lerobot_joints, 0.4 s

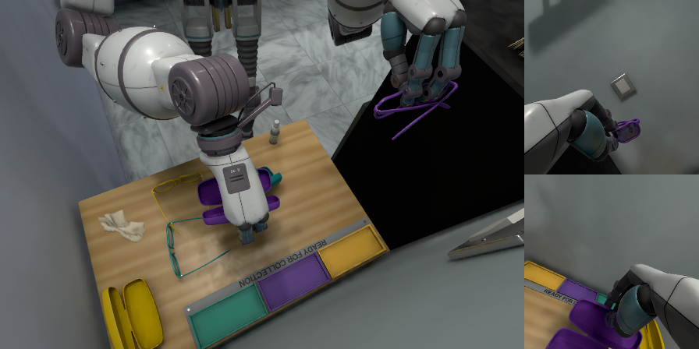R joints 48 13 -39 94 16 -84 31, 752 13 228, 2 0 -100, 98 17 1, 3, tips 22 47 151, 33 70 154, 8 70 153. L joints 26 20 -9 134 -11 -85 29, 642 275 426, 54 18 -82, -78 -25 -57, 0, tips 21 -47 152, 35 -63 155, 9 -66 154. Torso joints 562. Base. Camera 908 -6 743, -42 10 -90, 11 99 6
{"right_j1.pos": 48.1, "right_j2.pos": 13.3, "right_j3.pos": -39.2, "right_j4.pos": 94.4, "right_j5.pos": 16.4, "right_j6.pos": -83.9, "right_j7.pos": 30.6, "right_grip.pos": 3, "right_thumb_x.pos": 21.7, "right_thumb_y.pos": 46.5, "right_thumb_z.pos": 151.1, "right_index_x.pos": 32.8, "right_index_y.pos": 70.2, "right_index_z.pos": 153.7, "right_middle_x.pos": 8.2, "right_middle_y.pos": 70.5, "right_middle_z.pos": 153.0, "left_j1.pos": 25.8, "left_j2.pos": 20.5, "left_j3.pos": -8.7, "left_j4.pos": 134.4, "left_j5.pos": -11.2, "left_j6.pos": -84.8, "left_j7.pos": 28.6, "left_grip.pos": 0, "left_thumb_x.pos": 20.6, "left_thumb_y.pos": -47.0, "left_thumb_z.pos": 152.1, "left_index_x.pos": 34.9, "left_index_y.pos": -62.7, "left_index_z.pos": 154.6, "left_middle_x.pos": 9.2, "left_middle_y.pos": -65.6, "left_middle_z.pos": 154.0, "t1.pos": 562.0, "forward.pos": 0.0, "left.pos": 0.0, "turn_left.pos": 0.0}

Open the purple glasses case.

{"right_j1.pos": 50.6, "right_j2.pos": 13.6, "right_j3.pos": -40.8, "right_j4.pos": 102.3, "right_j5.pos": 30.8, "right_j6.pos": -86.8, "right_j7.pos": 16.4, "right_grip.pos": 0, "right_thumb_x.pos": 23.0, "right_thumb_y.pos": 60.8, "right_thumb_z.pos": 146.0, "right_index_x.pos": 31.1, "right_index_y.pos": 59.6, "right_index_z.pos": 149.7, "right_middle_x.pos": 7.7, "right_middle_y.pos": 61.9, "right_middle_z.pos": 149.0, "left_j1.pos": 26.1, "left_j2.pos": 20.5, "left_j3.pos": -8.9, "left_j4.pos": 134.4, "left_j5.pos": -11.5, "left_j6.pos": -85.0, "left_j7.pos": 28.7, "left_grip.pos": 0, "left_thumb_x.pos": 24.7, "left_thumb_y.pos": -73.1, "left_thumb_z.pos": 141.1, "left_index_x.pos": 30.1, "left_index_y.pos": -48.9, "left_index_z.pos": 148.6, "left_middle_x.pos": 7.6, "left_middle_y.pos": -52.7, "left_middle_z.pos": 147.1, "t1.pos": 561.6, "forward.pos": 0.0, "left.pos": 0.0, "turn_left.pos": 0.0}
